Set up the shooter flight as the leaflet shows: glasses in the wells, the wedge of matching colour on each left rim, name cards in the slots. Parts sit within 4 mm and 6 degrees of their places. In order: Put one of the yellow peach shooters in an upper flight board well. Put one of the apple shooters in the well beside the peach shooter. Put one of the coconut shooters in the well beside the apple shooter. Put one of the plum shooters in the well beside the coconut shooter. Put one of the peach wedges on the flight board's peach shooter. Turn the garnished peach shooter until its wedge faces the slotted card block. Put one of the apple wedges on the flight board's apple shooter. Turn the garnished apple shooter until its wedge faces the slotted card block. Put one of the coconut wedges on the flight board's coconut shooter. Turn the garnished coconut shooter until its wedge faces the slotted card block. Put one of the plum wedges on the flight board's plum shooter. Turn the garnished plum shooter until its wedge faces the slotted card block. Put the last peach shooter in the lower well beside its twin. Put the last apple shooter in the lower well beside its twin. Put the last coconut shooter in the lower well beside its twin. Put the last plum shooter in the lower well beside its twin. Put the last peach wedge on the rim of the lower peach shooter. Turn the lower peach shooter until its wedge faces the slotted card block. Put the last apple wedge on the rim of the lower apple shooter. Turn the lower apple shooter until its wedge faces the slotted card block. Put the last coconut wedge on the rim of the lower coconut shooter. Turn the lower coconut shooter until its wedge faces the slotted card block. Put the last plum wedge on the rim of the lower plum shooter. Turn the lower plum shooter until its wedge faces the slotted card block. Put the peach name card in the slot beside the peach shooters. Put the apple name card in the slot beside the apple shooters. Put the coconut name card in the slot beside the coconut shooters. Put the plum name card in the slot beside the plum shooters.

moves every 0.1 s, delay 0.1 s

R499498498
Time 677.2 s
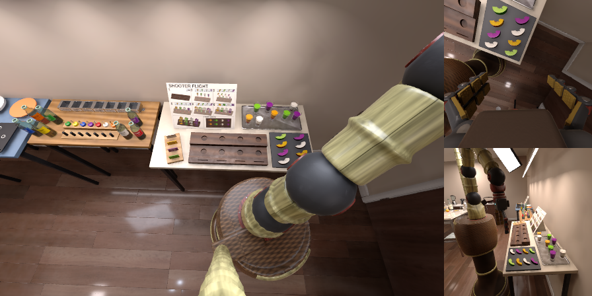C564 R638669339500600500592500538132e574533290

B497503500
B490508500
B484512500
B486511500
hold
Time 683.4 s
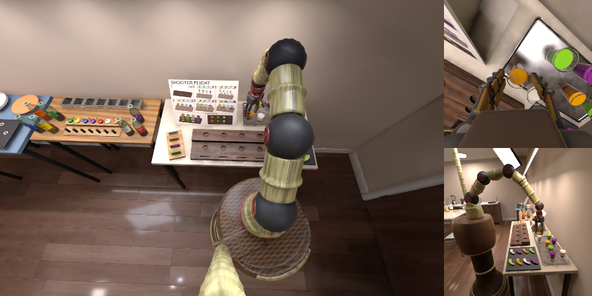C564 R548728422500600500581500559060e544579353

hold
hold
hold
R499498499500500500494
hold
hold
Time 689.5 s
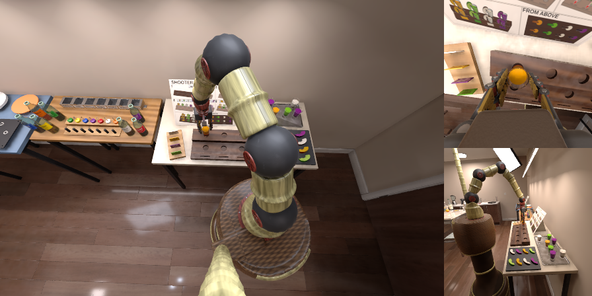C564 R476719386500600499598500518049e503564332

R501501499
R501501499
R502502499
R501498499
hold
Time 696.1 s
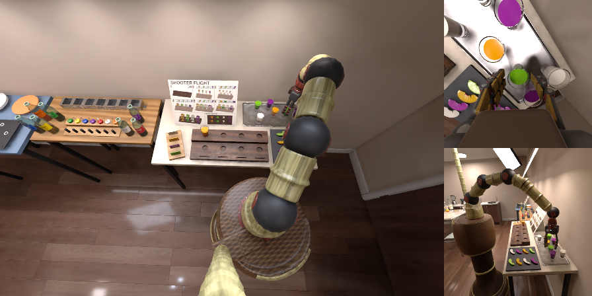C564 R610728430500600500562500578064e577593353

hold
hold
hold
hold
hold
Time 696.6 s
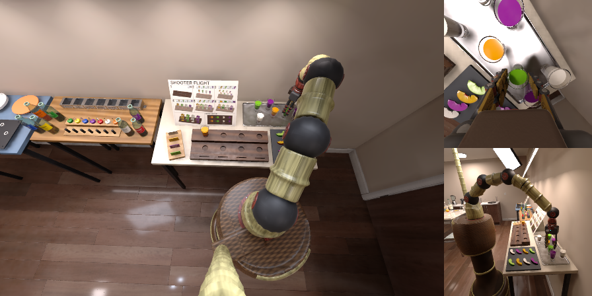C564 R610728430500600500562500578049e577593353

R499498499500500500495
hold
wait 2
R500498498
R500492498
R499478498500501500500
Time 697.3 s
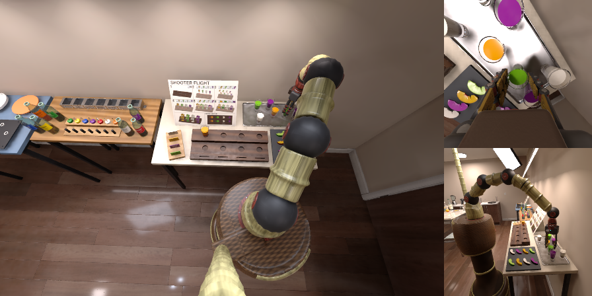C564 R610728430499600500562500578049e577593353

R496460498501503500500
R489446494500505500500
R480442490500506500500
R469446486499507500500
R459455482499509500500
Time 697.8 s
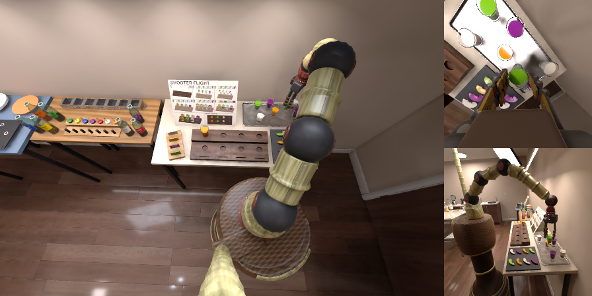C564 R602702427500600501569499572049e570572345

R452464480499510500500
R447472477499510501500
R444480476499510501500
R442486474499511501500
R441491474499511501500
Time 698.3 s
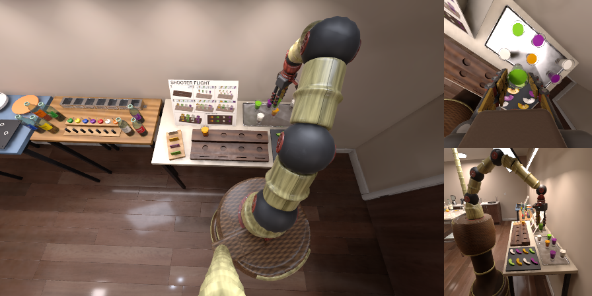C564 R574689415501600501582498557049e555554333

R440495474499511501500
R440500474499511501500
R441503474499511501500
R441505474499511501500
R441507475499510501500
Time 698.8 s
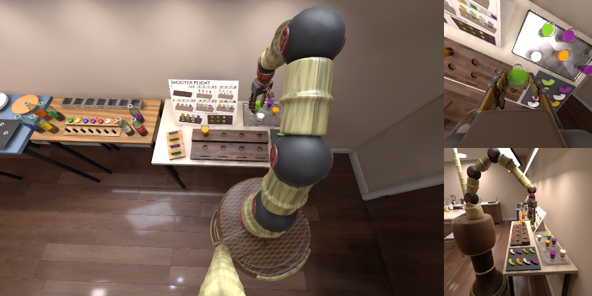C564 R542690402501600500592499539049e540547326

R442511474500509501500
R443514475500509502500
R443518475499509502500
R448521477499508501500
R456525480500506501500
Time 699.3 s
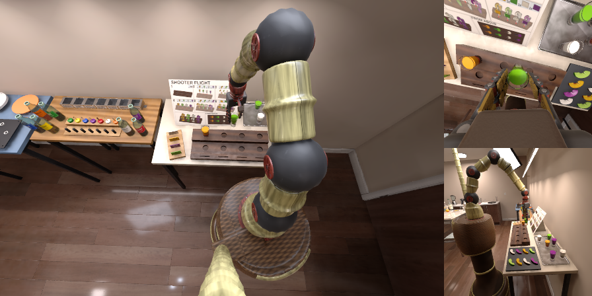C564 R512699390501600500597499523049e526549324

R468527485500505501500
R485528492
R497524497
R501516499
R502507499
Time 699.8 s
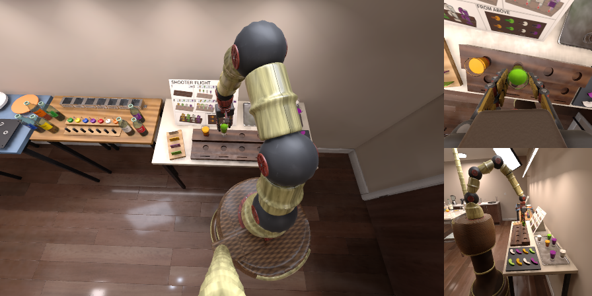C564 R504712386500600500598500519049e520556329

hold
hold
hold
hold
hold
R501499500
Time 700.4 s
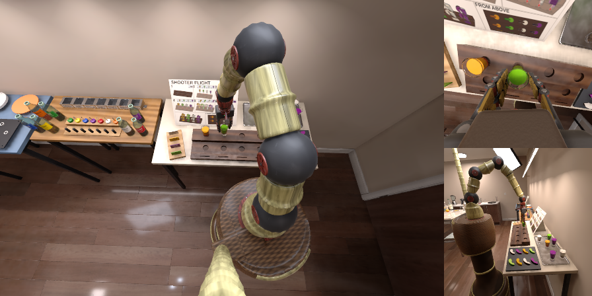C564 R504713386500600500598500519049e520556330

R502499500
R503499500
hold
R501498499
hold
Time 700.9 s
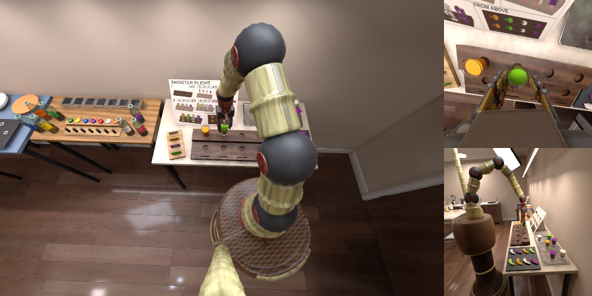C564 R504714386500600500598500519049e520557330

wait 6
R501499499
R501501498
R500503497
R500503498
R501502499
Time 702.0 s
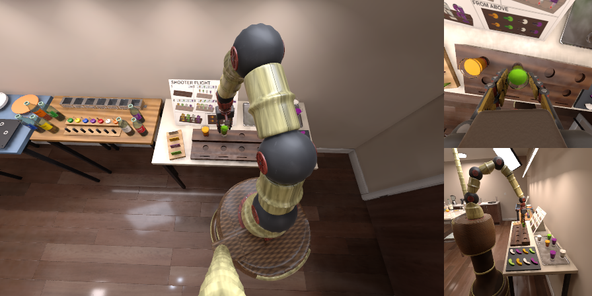C564 R504715386500600500598500519049e519558331

R501502499
R501502499
R501503499
R501503500
R501504500
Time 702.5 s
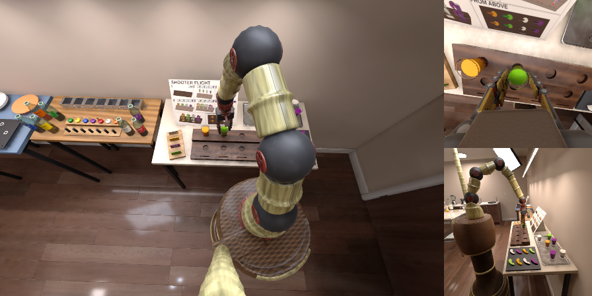C564 R504718386500600500598500519049e519559332

R501503499
R501502498
R500500499
R500501499
R501498499
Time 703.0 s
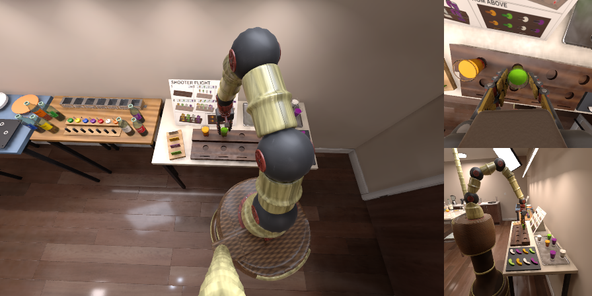C564 R504720386501600500598499519049e518561333

hold
hold
hold
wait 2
R500499499500500500515
hold
